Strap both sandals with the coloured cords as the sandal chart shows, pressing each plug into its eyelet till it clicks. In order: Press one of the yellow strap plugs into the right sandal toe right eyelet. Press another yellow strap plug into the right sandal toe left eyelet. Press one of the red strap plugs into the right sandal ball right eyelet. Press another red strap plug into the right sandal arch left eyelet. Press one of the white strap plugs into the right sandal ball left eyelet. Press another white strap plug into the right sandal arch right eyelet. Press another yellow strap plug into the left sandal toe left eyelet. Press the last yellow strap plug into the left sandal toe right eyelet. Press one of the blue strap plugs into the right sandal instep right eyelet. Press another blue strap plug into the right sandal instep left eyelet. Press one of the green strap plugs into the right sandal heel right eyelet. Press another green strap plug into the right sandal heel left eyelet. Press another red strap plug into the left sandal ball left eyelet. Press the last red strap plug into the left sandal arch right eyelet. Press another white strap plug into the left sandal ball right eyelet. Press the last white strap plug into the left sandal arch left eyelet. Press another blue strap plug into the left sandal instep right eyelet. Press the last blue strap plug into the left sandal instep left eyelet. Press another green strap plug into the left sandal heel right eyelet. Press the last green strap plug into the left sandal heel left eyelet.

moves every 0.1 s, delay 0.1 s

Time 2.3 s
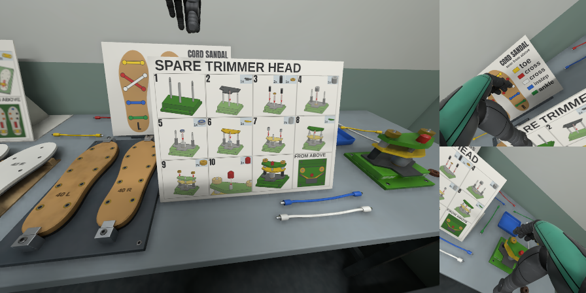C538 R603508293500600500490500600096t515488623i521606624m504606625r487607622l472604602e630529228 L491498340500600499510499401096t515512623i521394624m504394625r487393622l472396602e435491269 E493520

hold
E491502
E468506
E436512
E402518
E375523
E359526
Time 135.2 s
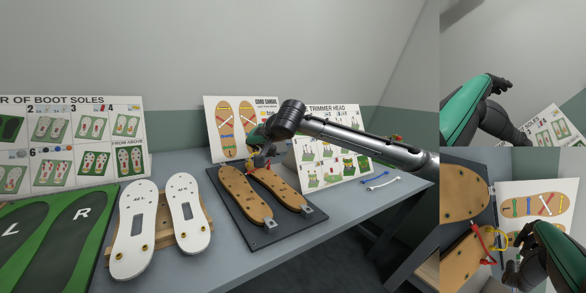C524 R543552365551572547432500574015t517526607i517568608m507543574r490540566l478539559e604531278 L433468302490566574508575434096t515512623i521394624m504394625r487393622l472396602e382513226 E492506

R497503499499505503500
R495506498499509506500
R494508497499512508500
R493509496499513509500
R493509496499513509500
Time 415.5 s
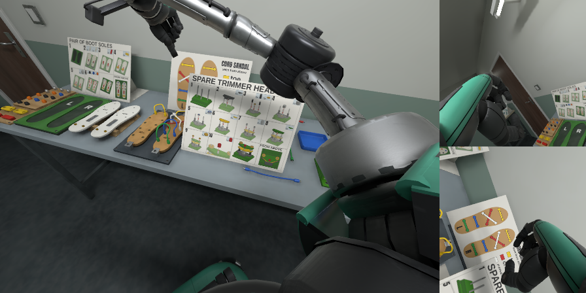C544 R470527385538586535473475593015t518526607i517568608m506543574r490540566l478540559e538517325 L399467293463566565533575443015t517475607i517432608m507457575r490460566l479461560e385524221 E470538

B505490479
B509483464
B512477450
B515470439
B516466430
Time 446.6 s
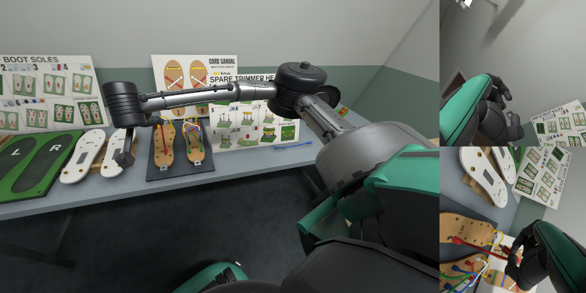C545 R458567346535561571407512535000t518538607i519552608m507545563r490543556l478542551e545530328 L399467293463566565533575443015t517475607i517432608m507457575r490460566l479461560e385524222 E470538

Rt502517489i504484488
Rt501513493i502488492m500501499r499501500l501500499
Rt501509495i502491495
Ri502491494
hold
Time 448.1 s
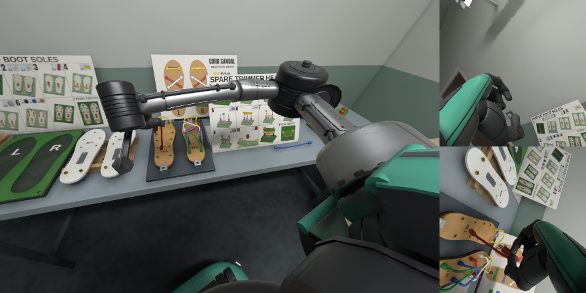C545 R459566343536561571407513535000t518537607i519552608m507546562r489544556l478542551e545530328 L399467293463566565533575443015t517475607i517432608m507457575r490460566l479461560e385524221 E470538

hold
hold
hold
hold
hold
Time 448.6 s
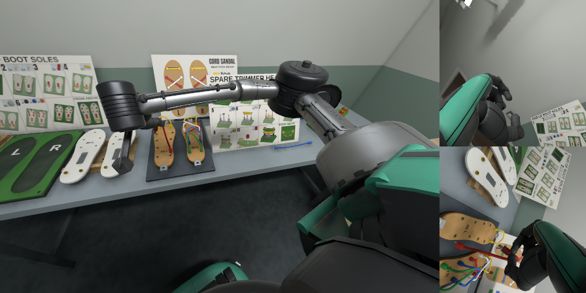C545 R459566343536561571407513535000t518537607i519552608m507546562r489544556l478542551e545530328 L399467293463566565533575443015t517475607i517432608m507457575r490460566l479461560e385524221 E470538

hold
hold
hold
hold
hold
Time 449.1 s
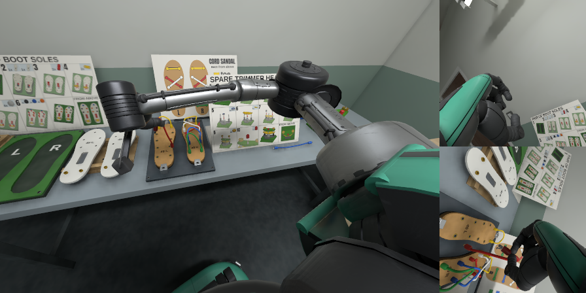C545 R459566343536561571407513535000t518537607i519552608m507546562r489544556l478542551e545530328 L399467293463566565533575443015t517475607i517432608m507457575r490460566l479461560e385524221 E470538

hold
hold
hold
hold
hold
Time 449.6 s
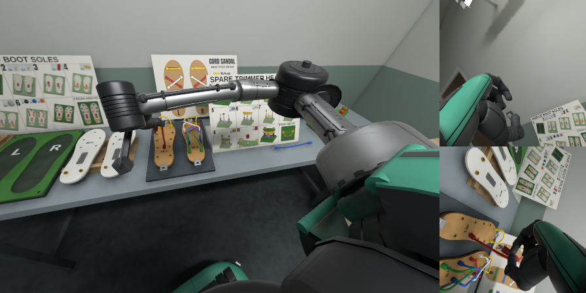C545 R459566343536561571407513535000t518537607i519552608m507546562r489544556l478542551e545530328 L399467293463566565533575443015t517475607i517432608m507457575r490460566l479461560e385524221 E470538

hold
hold
hold
hold
hold
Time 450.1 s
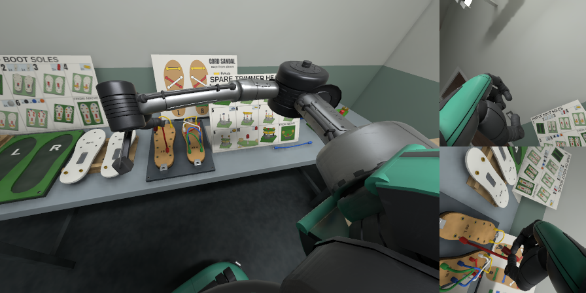C545 R459566343536561571407513535000t518537607i519552608m507546562r489544556l478542551e545530328 L399467293463566565533575443015t517475607i517432608m507457575r490460566l479461560e385524221 E470538

hold
hold
hold
hold
hold
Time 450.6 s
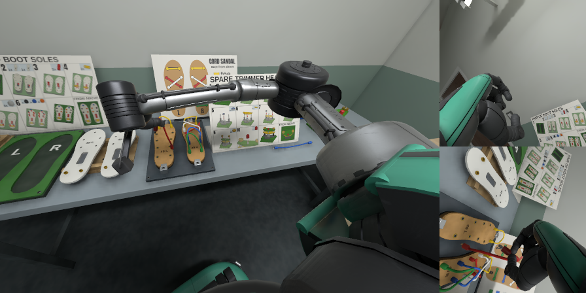C545 R459566343536561571407513535000t518537607i519552608m507546562r489544556l478542551e545530328 L399467293463566565533575443015t517475607i517432608m507457575r490460566l479461560e385524221 E470538

hold
hold
hold
hold
hold
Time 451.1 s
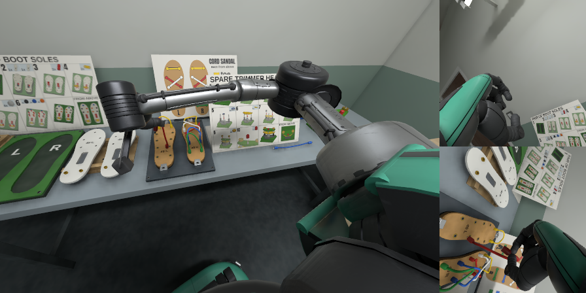C545 R459566343536561571407513535000t518537607i519552608m507546562r489544556l478542551e545530328 L399467293463566565533575443015t517475607i517432608m507457575r490460566l479461560e385524221 E470538

hold
hold
hold
hold
hold
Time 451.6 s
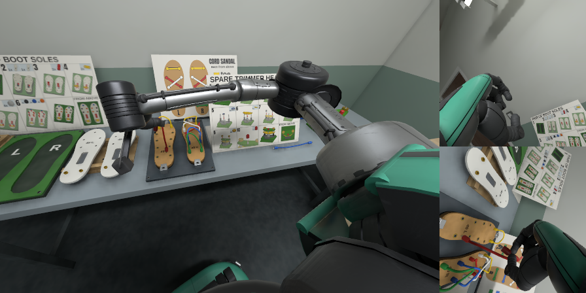C545 R459566343536561571407513535000t518537607i519552608m507546562r489544556l478542551e545530328 L399467293463566565533575443015t517475607i517432608m507457575r490460566l479461560e385524221 E470538

hold
hold
hold
hold
hold
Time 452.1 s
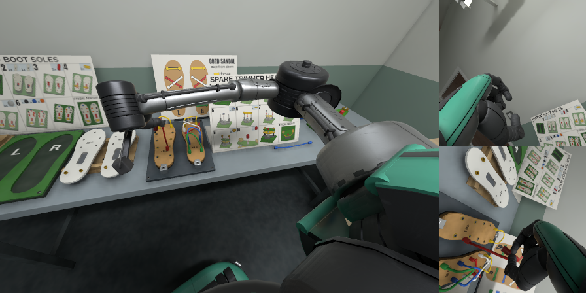C545 R459566343536561571407513535000t518537607i519552608m507546562r489544556l478542551e545530328 L399467293463566565533575443015t517475607i517432608m507457575r490460566l479461560e385524221 E470538

R497507506
R493514513
R489522520
R487525525t501511494i502490493e491508499
R486526529t501513493i503488492
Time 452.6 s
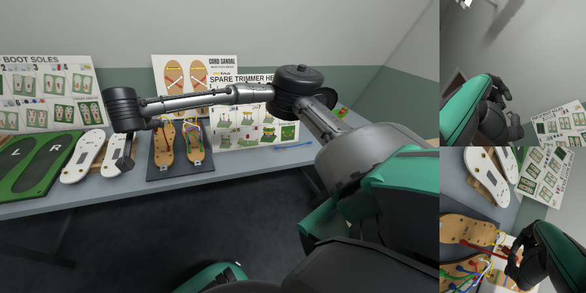C545 R456573349536561570408513536000t518537607i519552608m507546562r489544556l478542551e543533328 L399467293463566565533575443015t517475607i517432608m507457575r490460566l479461560e385524221 E470538

R487524531t501514491i503487490
R488523532t501516490i503485489
R488521534t502518489i504484488
R488521534t502519488i504482487
R486521533e486508497
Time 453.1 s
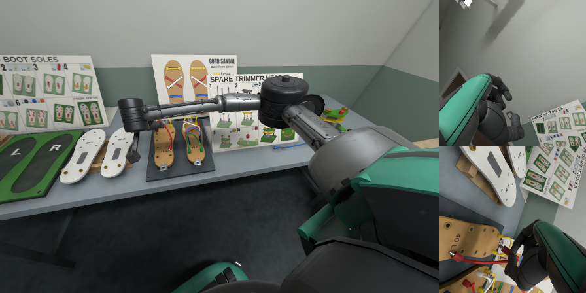C545 R449584365536561570408514536000t518538607i519552608m507546563r489544556l478542551e537539327 L399467293463566565533575443015t517475607i517432608m507457575r490460566l479461560e385524221 E470538

R485520530e483507496
R486517527
R488514521
R491511515
R495505508
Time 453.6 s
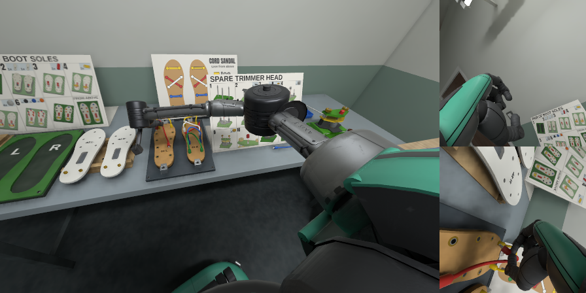C545 R443593378536561570408514536000t518538607i519552608m507546563r489544556l478542551e530542325 L399467293463566565533575443015t517475607i517432608m507457575r490460566l479461560e385524221 E470538

R499501503501500501500
Rt502515491i503486490
Rt501511494i502490493m500500499r500500499l500500499
Rt501509495i502491494
R499501499503500498500l501500500
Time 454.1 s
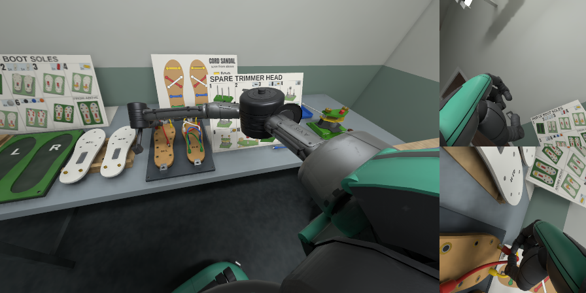C545 R442594381536561571408513536000t518538607i519552608m507546562r489544556l478542551e529543324 L399467293463566565533575443015t517475607i517432608m507457575r490460566l479461560e385524222 E470538

R499503498506500497500
R498504496509500495500m500500501
R499504496511500495500
R499504497510500495500
R499503498508500496500
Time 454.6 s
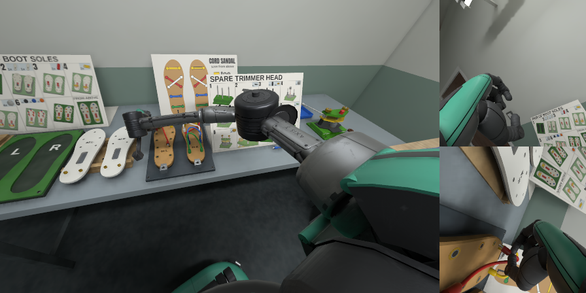C545 R441596380539550577408514537000t518537607i519552608m507546562r489544555l478542550e526544323 L399467293463566565533575443015t517475607i517432608m507457575r490460566l479461560e385524222 E470538

R500503499
R500504499
R501504499
R500503498
R500502497t501511494i502490493
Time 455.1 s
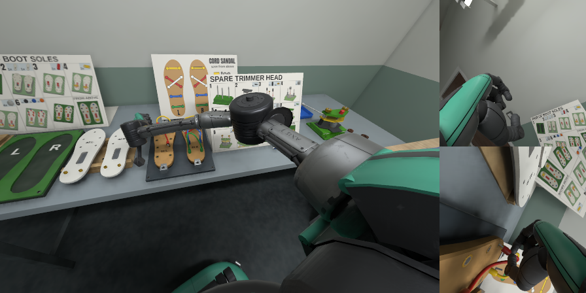C545 R441597379541543580409514539000t518537607i519552608m507546562r489544555l478542550e524545322 L399467293463566565533575443015t517475607i517432608m507457575r490460566l479461560e385524222 E470538

R500502497t501513493i503488492
R499502496t501514492i503487491
R498503495t501516490i503485489
R497503494t502518489i504484488
R497503493t502519487i504482486
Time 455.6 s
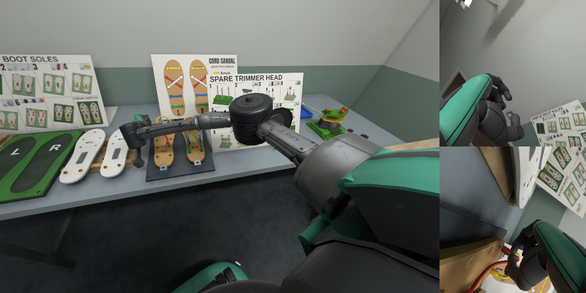C545 R441597378541543580409514539000t518537607i519552608m507546563r489544555l478542550e523546322 L399467293463566565533575443015t517475607i517432608m507457575r490460566l479461560e385524222 E470538

hold
hold
hold
hold
hold
R498506497
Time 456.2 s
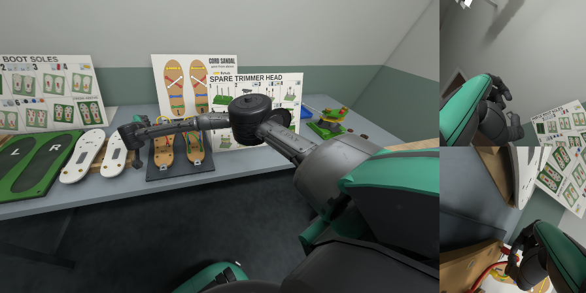C545 R440597377541543580409514539000t518538607i519552608m507546563r489544555l478542550e523546322 L399467293463566565533575443015t517475607i517432608m507457575r490460566l479461560e385524222 E470538

R498508497
R498510496
R499510496
R499512496
R499513496
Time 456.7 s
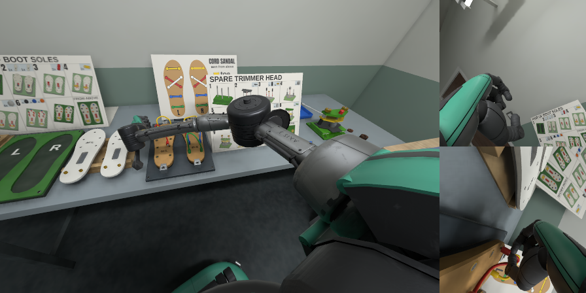C544 R440598377541543581409514539000t518538607i519552608m507546563r489544555l478542550e522547322 L399467293463566565533575443015t517475607i517432608m507457575r490460566l479461560e384524222 E470538

Re498500499
Rt503519487
hold
hold
R499504498
R500500499r500500501
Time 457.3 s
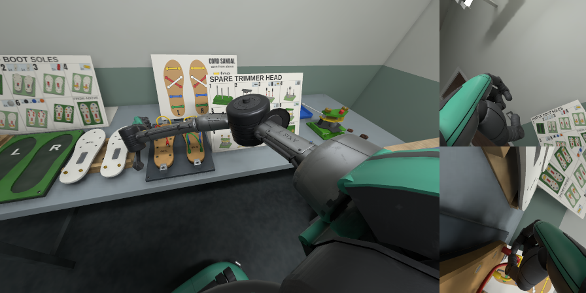C545 R440599377541543581409514539000t517538607i519552608m507546563r489544555l478542550e522546322 L399467293463566565533575443015t517475607i517432608m507457575r490460566l479461560e384524222 E470538

R500499499t502514491i503488491m500499503r500498502l501499502
Rt500503497i500500497r501496504l501499503
Rt500495500i499509499m500499510r500499506l501497506
Rt500494501i499510500m500499505r500499505l501498507
Rt500493502i499509500
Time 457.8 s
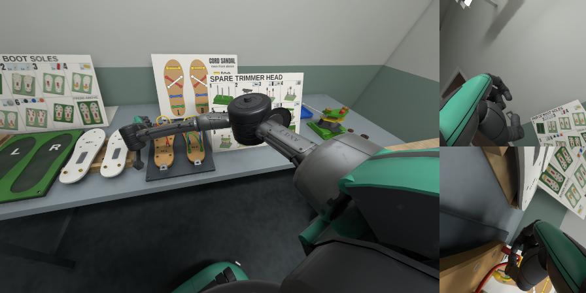C545 R441599377541543580409515538000t518537606i519555608m507544567r490540559l479541554e523546322 L399467293463566565533575443015t517475607i517432608m507457575r490460566l479461560e385524221 E470538

Rt500497500i500504500m499500502r500500502l500500503
Ri500501500m499500504r500500502
Rt500497499i500502500r500500502
R500497498t499494501i499505500m500500502r500500502
R498494495
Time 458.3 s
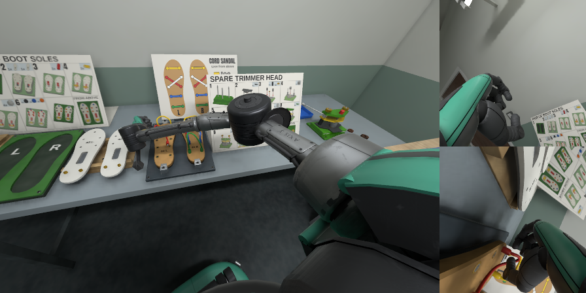C545 R441599377541543580409515538008t518531607i518564608m506544573r490541564l479539559e523546322 L399467293463566565533575443015t517475607i517432608m507457575r490460566l479461560e385524222 E470538

R496489493t499497500r500500501
R496484492t500499499
R499478494499499501500
R503475496497497502500
R508478497493495505500
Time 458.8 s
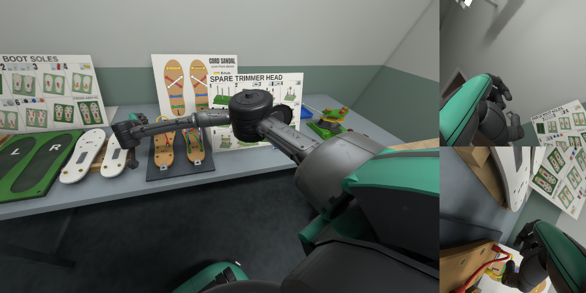C545 R439593374540544580409514538015t517526607i517568608m506544574r490541566l479539559e524543322 L399467293463566565533575443015t517475607i517432608m507457575r490460566l479461560e385524222 E470538

R512484496490493508500
R514491496488492509500
R514494496488492509500e535494508
R513495496489493508500
R511495496490493508500
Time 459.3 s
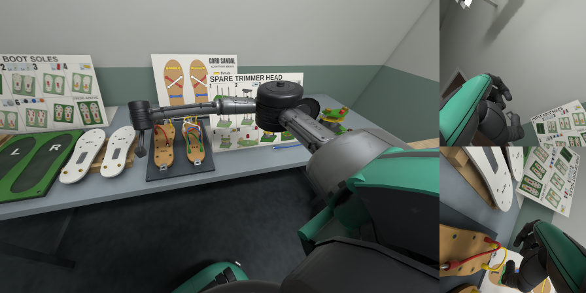C545 R444586371524561576403507524015t517526606i517568608m506544574r490541566l479539559e540539327 L399467293463566565533575443015t517475607i517432608m507457575r490460566l479461560e385524221 E470538

R509497497492494506500
R507498498494496504500
R504499499496498503500
hold
R500500500
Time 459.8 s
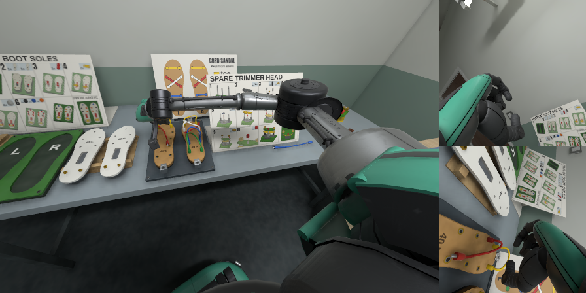C545 R448584370510572569401500515015t517526606i517568608m506544574r490541566l479539559e551538328 L399467293463566565533575443015t517475607i517432608m507457575r490460566l479461560e385524222 E470538

hold
hold
R501501500496499499500
R503502500492497499500
R505503500487495500500
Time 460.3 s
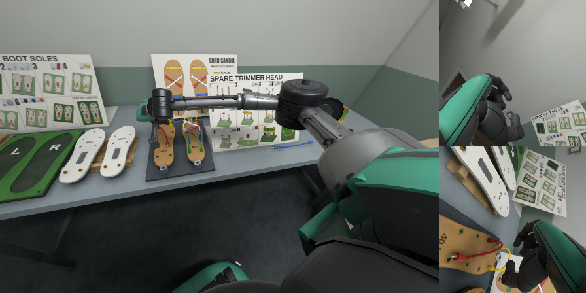C545 R448585370510574566401501514015t517526606i517568608m506544574r490541566l479539559e551538328 L399467293463566565533575443015t517475607i517432608m507457575r490460566l479461560e385524222 E470538

R505505500484493500500
R505505500483493500500
R505505500483493499500
R505505500483493499500
R505505500483493500500
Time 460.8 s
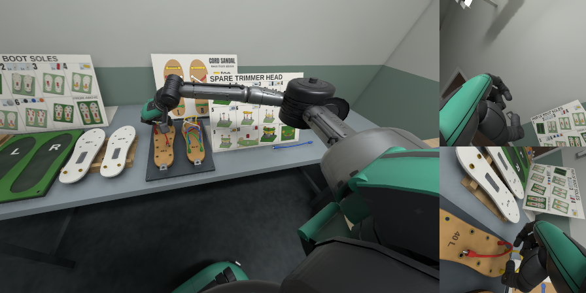C545 R450588369505588546400504503015t517526606i517568608m506544574r490541566l479539559e554537328 L399467293463566565533575443015t517475607i517432608m507457575r490460566l479461560e385524222 E470538

R505506500483493500500
R505506500483493499500
R504506500482493499500e488505499
R504505500483494500500
R504505500484494500500
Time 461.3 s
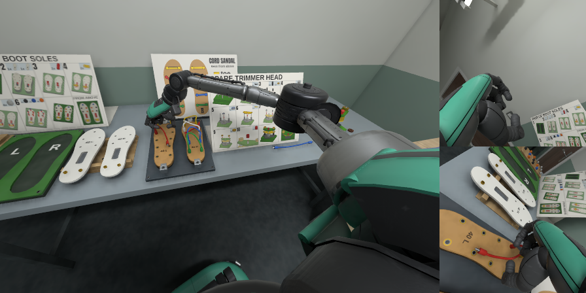C545 R452591368502598518401504489015t517526607i517568608m506544574r490541566l479539559e550540328 L399467293463566565533575443015t517475607i517432608m507457575r490460566l479461560e385524222 E470538

R504506499486494499500
R503504500488495499500
R502503500491497500500
R501502500495498500500
hold
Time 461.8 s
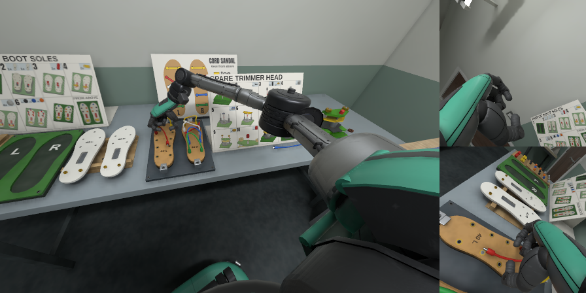C545 R454594367501600494402500479015t517526606i517568608m506544574r490541566l479539559e543544327 L399467293463566565533575443015t517475607i517432608m507457575r490460566l479461560e385524221 E470538

hold
hold
R502504497t500503500i500497500
R502509493t500505500i500495500
R503514491i501495500
